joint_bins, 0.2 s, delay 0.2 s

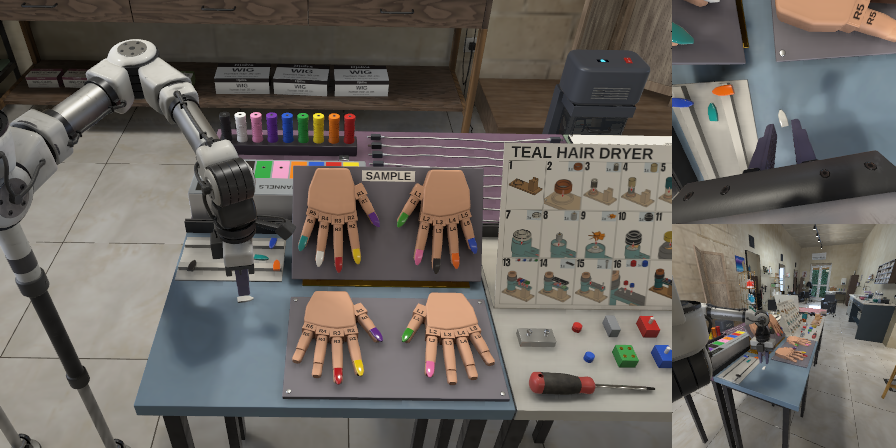R joints -75 98 94 130 -93 -82 -69, 602 67 907, 0 1 -100, 25 -97 0, 22. Torso joints 653. Base. Camera 822 -661 1665, -6 77 -64, 100 9 2

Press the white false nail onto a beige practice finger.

128 128 128 128 128 128 127 51 128 128 128 128
